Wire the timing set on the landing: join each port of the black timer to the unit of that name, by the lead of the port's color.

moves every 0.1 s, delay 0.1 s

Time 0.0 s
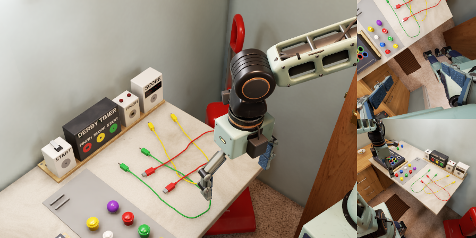C545 R532679382500600500584500554138e616585386

hold
B501502500
B502507500
B503515500
B505522500
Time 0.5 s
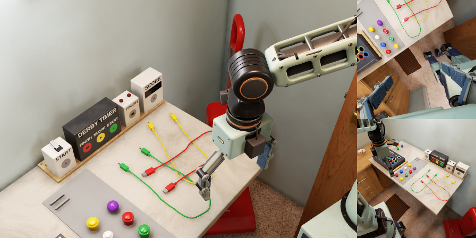C545 R529679381500600500584500554138e613585385

B507527500
B508531500
B508533500
B508533500
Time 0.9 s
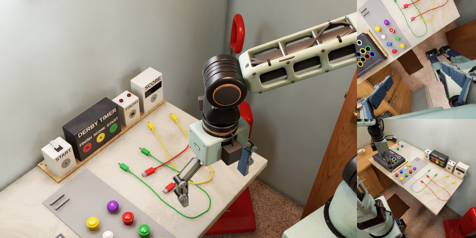C545 R517679376500600500584500554138e600585380

B508530500
B507527500
B506522500
B504516500
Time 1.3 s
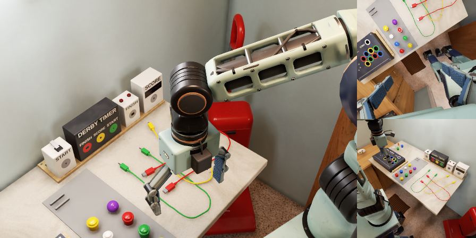C545 R505679372500600500584500554138e589585376

B502509500
hold
hold
hold
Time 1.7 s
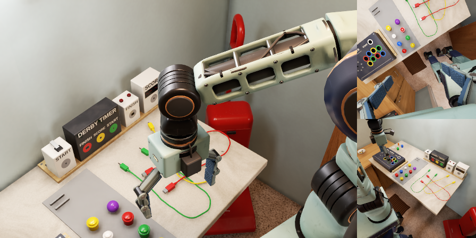C545 R503679371500600500584500554138e586585375

hold
hold
hold
R499501503500499500500
R496502507501496501500
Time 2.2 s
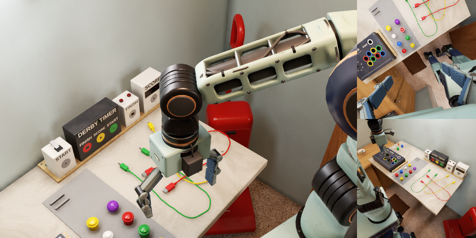C545 R503679371500600500584500554138e586585375

R492503512503493502500
R490504518504490503500
R487506523505487504500
R486507528506484504500
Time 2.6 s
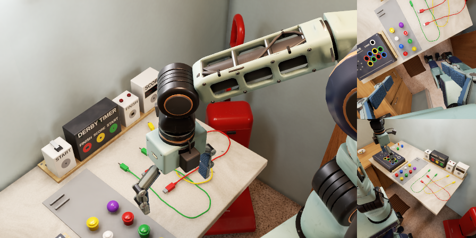C545 R499681378496600504577500564138e585585375

R485507533507481504500
R484508538509478504500
R485508542510477503500
R483510547512476502500
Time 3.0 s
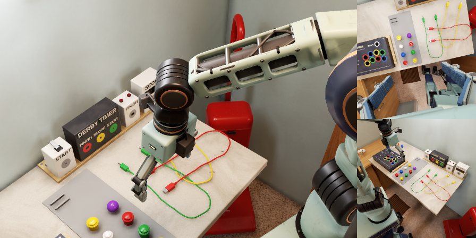C545 R492684392489598513554495584138e581585374

R477515553513477502500
R470524553511485503500e465505505
R466533548506497504500e456508514
R462543548503505505500e446513521
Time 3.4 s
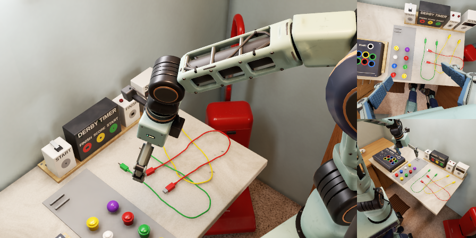C545 R481693415481595525531482593138e568587375

R463550545499509506500e446518525
R470548538498511506500e454520525
R478544533498511507500e461521525
R482545532498510507500e465522526
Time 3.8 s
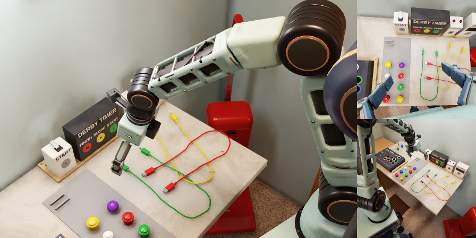C545 R468711431479594526544486589138e547596386

R484546531497510506500e469524527
R488542528497509506500e475524527
R492539524497508505500e480523525
R495535521498508505500e484521523
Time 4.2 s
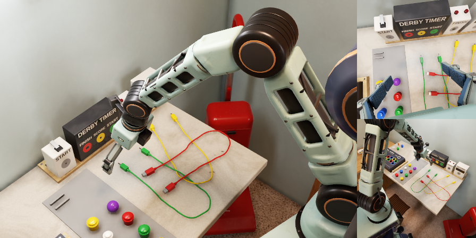C545 R462731444475594525556493583138e535606398

R496530517498507505500e488518519
R498523513498505504500e491514515
R499516510499504502500e494511511
R499510506499503501500e496507507
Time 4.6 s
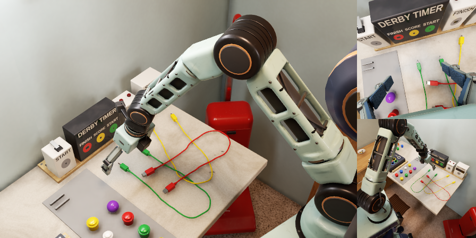C545 R461743452472593524564499577138e530613405

R500505502500501501500
hold
hold
hold
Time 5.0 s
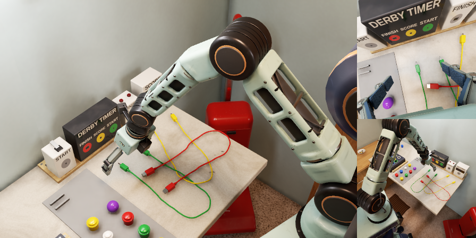C545 R461745452471593525565500576138e530614406

R500509502499499500460
R500519503499499500460
R500522503500499500460
R499518501500500500460
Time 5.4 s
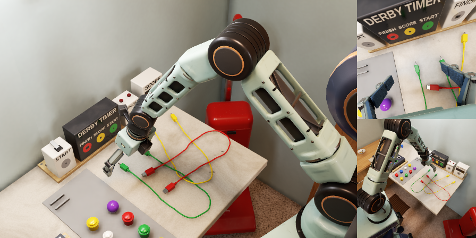C545 R461750453471593523564500577125e527618409

R500511500500500500460
R500505500500500500460
R500501499500500500460
R500500500500500500460
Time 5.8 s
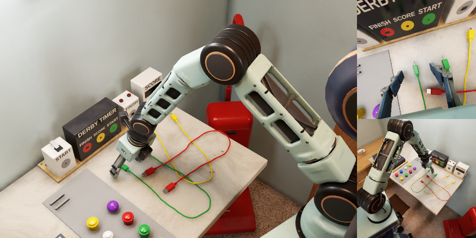C545 R461754453471593523564500577069e526620409

R500500500500500500467
R500500500500500500460
R500500500500500500468
hold
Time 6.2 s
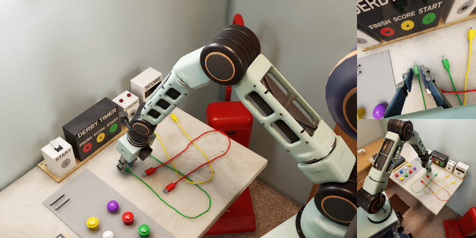C545 R460754453471593523564500577014e526620409

hold
hold
hold
R495487497
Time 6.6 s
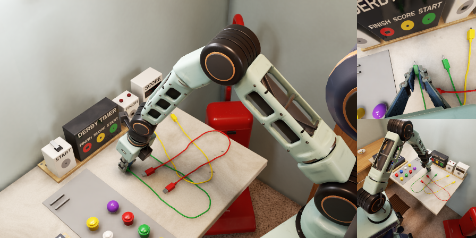C545 R461754453471593523564500577013e526620409

R487475493
R476473486
R467480482
R460488479
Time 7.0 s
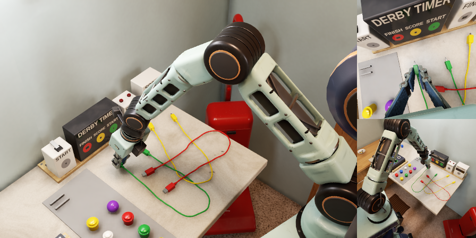C545 R453745449471593523564500577013e525617403

R458494477
R459497479501499501500
R460497483
R465499495500500501500
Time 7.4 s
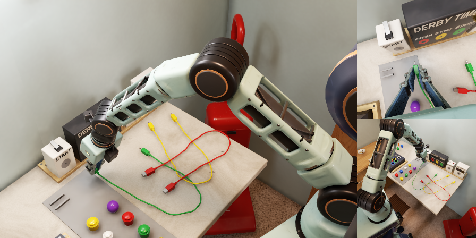C545 R435742440471593524563500577013e517623397

R473502505
R486502506
hold
hold
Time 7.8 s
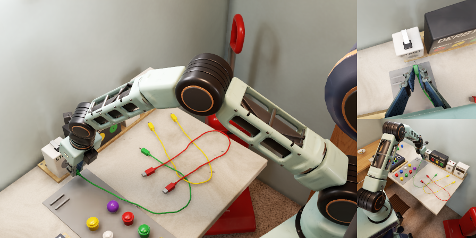C545 R425742440471593524564500577013e514629398

hold
R498500503
R496499505
R494499506
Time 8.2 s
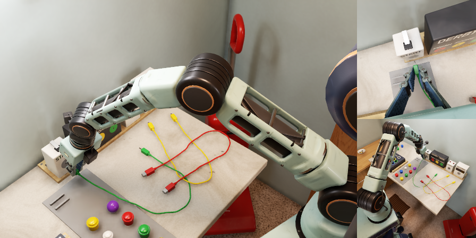C545 R425742441471593524564500577013e514629399

R493500507
R492500507
R492500506
R491500508
